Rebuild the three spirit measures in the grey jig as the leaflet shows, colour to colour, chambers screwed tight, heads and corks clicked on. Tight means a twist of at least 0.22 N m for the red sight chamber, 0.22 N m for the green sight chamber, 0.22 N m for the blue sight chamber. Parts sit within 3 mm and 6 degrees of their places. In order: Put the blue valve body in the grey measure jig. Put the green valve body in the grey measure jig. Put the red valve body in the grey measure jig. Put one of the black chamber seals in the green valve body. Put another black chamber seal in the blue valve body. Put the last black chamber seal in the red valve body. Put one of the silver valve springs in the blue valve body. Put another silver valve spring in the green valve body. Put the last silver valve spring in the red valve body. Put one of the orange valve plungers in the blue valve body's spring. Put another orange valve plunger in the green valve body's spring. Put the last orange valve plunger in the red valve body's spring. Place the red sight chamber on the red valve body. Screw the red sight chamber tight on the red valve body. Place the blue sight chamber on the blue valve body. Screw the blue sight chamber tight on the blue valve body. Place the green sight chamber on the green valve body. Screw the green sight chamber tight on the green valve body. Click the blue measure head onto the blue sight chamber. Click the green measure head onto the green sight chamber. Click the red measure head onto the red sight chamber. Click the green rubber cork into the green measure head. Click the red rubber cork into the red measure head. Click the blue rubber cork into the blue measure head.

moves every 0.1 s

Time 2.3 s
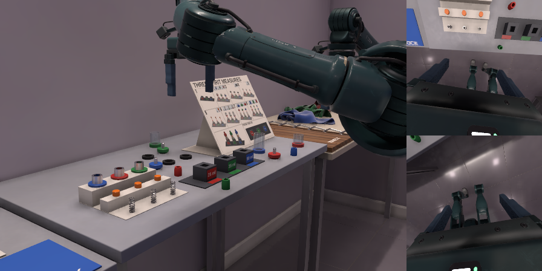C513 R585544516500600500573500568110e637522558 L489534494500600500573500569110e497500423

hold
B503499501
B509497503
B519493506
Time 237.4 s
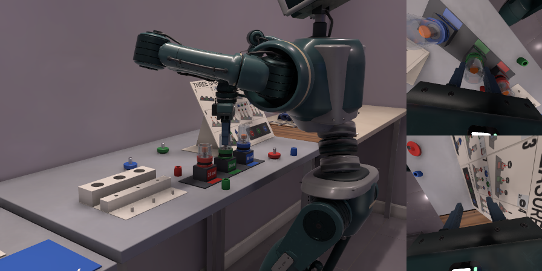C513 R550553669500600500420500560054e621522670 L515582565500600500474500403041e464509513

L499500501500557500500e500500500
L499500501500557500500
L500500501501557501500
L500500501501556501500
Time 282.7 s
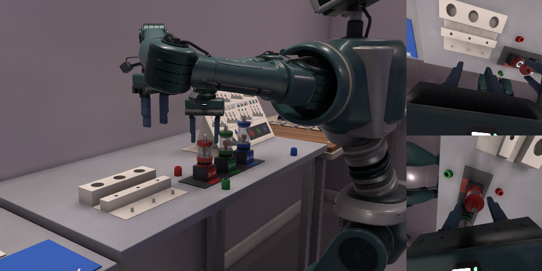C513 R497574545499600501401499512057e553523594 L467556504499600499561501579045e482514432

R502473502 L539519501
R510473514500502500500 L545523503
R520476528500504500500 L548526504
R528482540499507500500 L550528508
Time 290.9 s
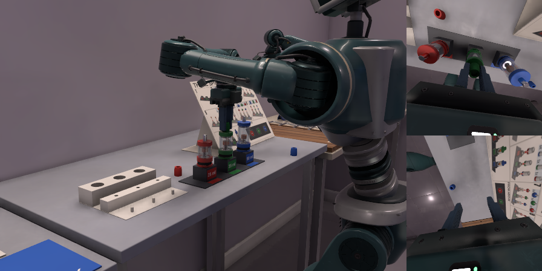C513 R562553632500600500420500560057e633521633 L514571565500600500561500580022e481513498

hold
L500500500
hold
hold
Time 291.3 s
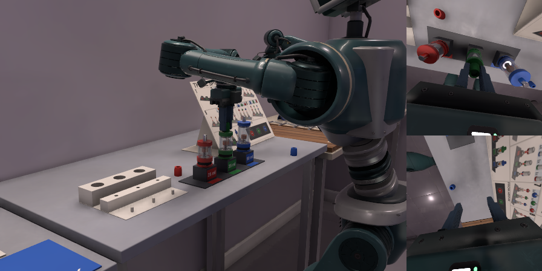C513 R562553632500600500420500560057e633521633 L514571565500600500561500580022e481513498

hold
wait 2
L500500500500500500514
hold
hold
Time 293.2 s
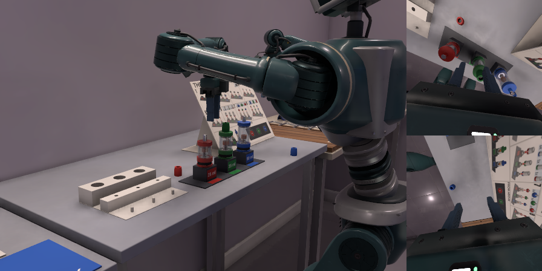C513 R562553632500600500420500560057e633521633 L503563561500600500533500594040e479509491

L478507493500483500500
L479507494500483500500
L478507494500482500500
L479508493500483500500
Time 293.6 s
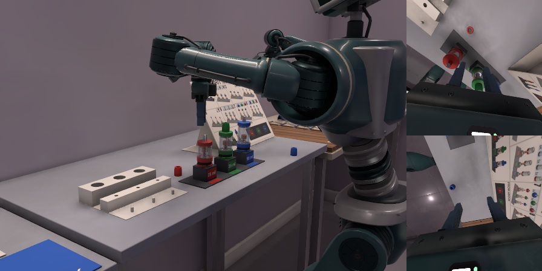C513 R562553632500600500420500560057e633521633 L494566559500600500508500600040e477511486

L480510493500483500500
L479513493500484501500
L475521493500488501500
L472529492500492500500
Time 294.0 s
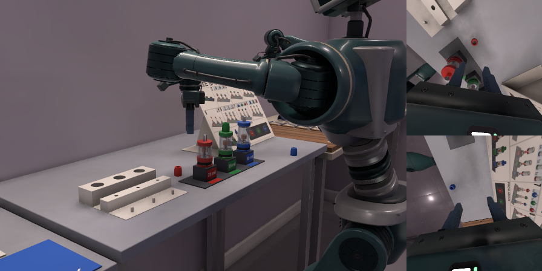C513 R562553632500600500420500560057e633521633 L484573556499600500488500599040e476514482

L475536492e496516491
L481539494e497516493
L489536496e499513499
L493531498e499513500
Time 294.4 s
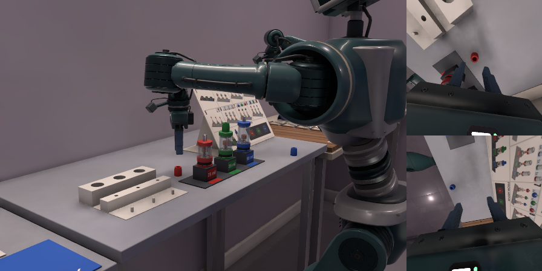C513 R562554632500600500420500560057e633520633 L477588553500600500486500599040e475520479

Re500500500 L497523500
L499516500
L500513499
L499504501
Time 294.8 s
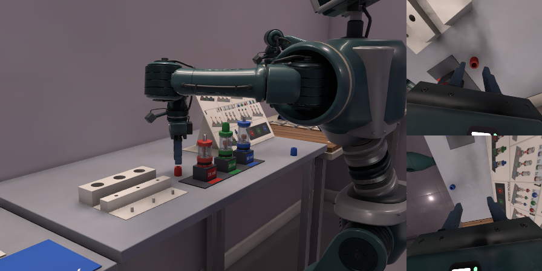C513 R562553632500600500420500560057e633521633 L477594553500600500486500599040e475525480

hold
hold
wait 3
L501507500
L501515500
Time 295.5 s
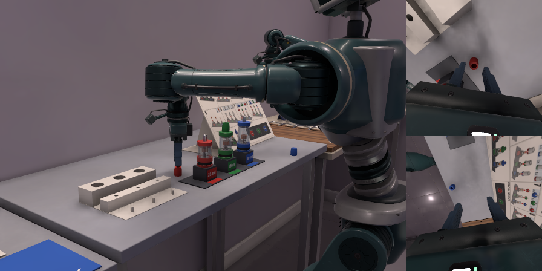C513 R562553632500600500420500560057e633520633 L477596553500600500486500599040e475525480

L500519500
L500517500
L500514500
L500510500
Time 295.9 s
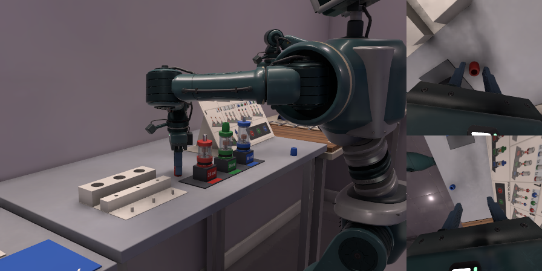C513 R562553632500600500420500560057e633520633 L477603553500600500486500599040e475529481

L500505500
hold
hold
L500500500500500500460
hold
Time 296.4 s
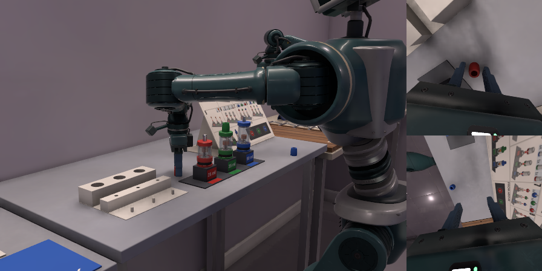C513 R562553632500600500420500560057e633520633 L477604553500600500486500599040e475530481

hold
hold
hold
hold
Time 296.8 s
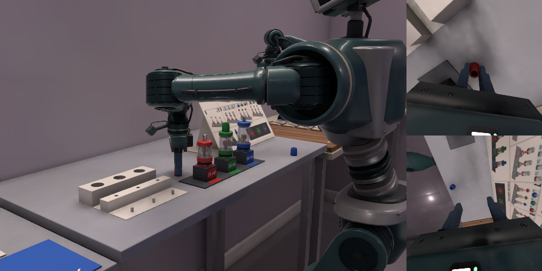C513 R562553632500600500420500560057e633520633 L477604553500600500487500599021e475530481

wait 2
L500494500
L500488500
L500480500500501500500e499487497
L501475499500502500500
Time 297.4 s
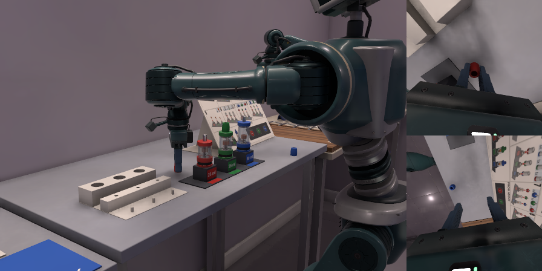C513 R562553632500600500420500560057e633521633 L477599553500600500487500599021e475527480

L503466498500505500500
L506458497500507500500
L511451495500509500500
L517450491499510500500
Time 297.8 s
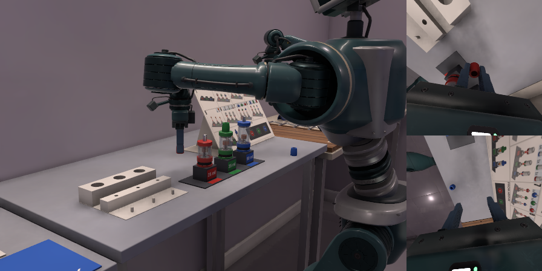C513 R562553632500600500420500560057e633521633 L479583552499600501496499600021e474519477

L525456488499509500500
L530463486500509500500
L529474486500507499500
L526482487499506499500e502486494
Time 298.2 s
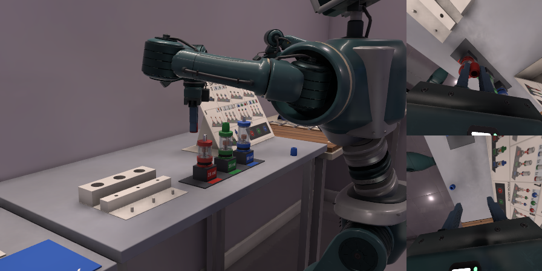C513 R562553632500600500420500560057e633521633 L491567547499600501509499600021e475512473

L521492489e501492495
L516499492e500497496
L509503496
L504503499500501500500
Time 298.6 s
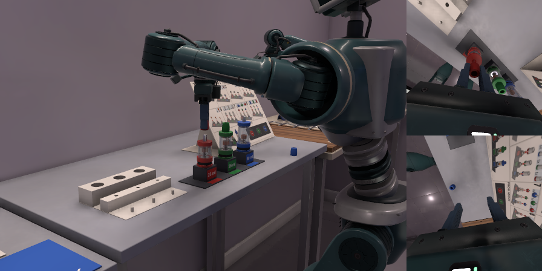C513 R562553632500600500420500560057e633520633 L498565543500600500512500599021e475509472

L501503500
hold
hold
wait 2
L500501500
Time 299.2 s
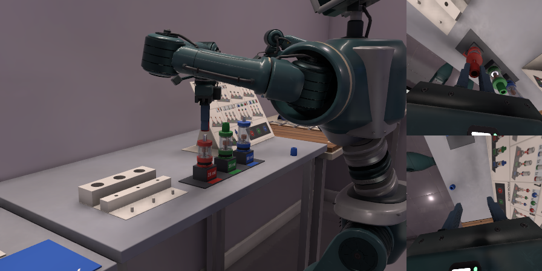C513 R562553632500600500420500560057e633521633 L498566543500600500513500599021e475510472

L500503500
L499505500
L499506500
L500507500
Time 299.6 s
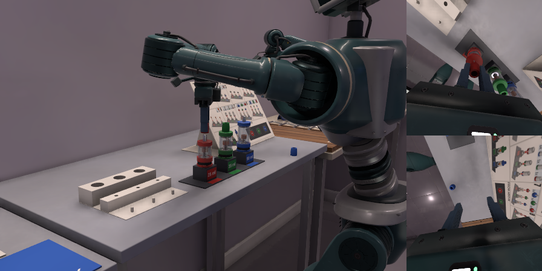C513 R562553632500600500420500560057e633521633 L498567543500600500513500599021e475511472

L500506500
L500506500
L500506500
L500506500
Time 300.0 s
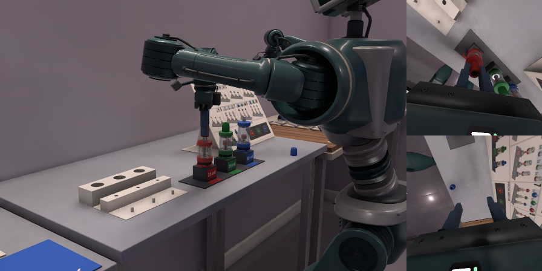C513 R562553632500600500420500560057e633521633 L498570543500600500513500599021e475512472

L500506500
L500506500
L500506500
L500506500
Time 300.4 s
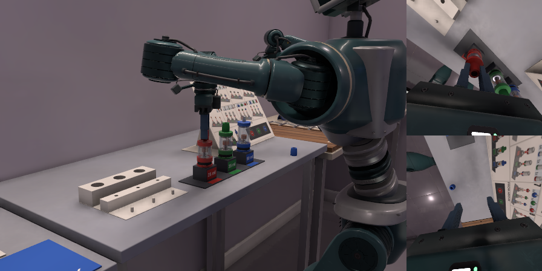C513 R562553632500600500420500560057e633521633 L498573543500600500513500599021e474513472

L500506500
L500506500
hold
L500500500
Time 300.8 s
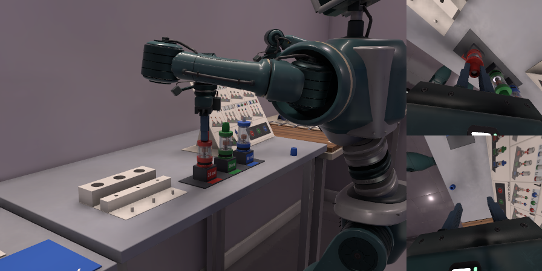C513 R562553632500600500420499560057e633520633 L498573543499600500513500599021e474514472

hold
hold
hold
hold
hold
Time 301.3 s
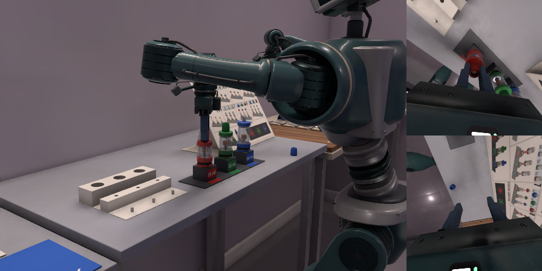C513 R562553632500600500420500560057e633521633 L498573543500600500513500599021e474514472

L500500500500500500515
hold
hold
hold
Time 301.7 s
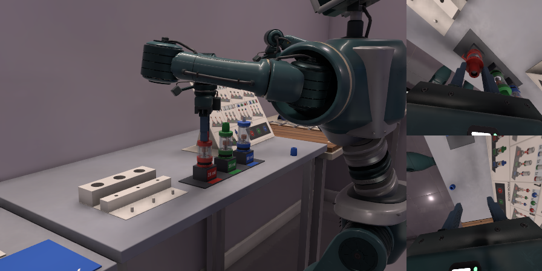C513 R562553632500600500420500560057e633521633 L498573543500600500513500599036e474514472

hold
hold
R505508496500500500483 L500495500
R510517491 L500489500
R516528486 L500483500
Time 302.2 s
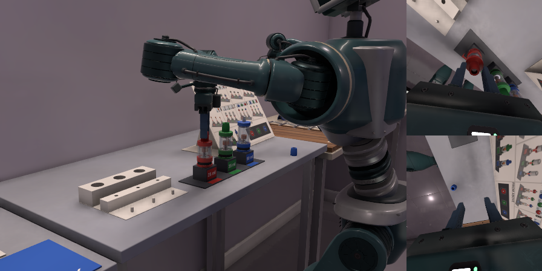C513 R564558630500600501420499560041e636522633 L498570543500600500513500599036e474513472

R519535483 L498479498
R523540480 L489477488
R524542478 L478476476
R523542478 L470480465
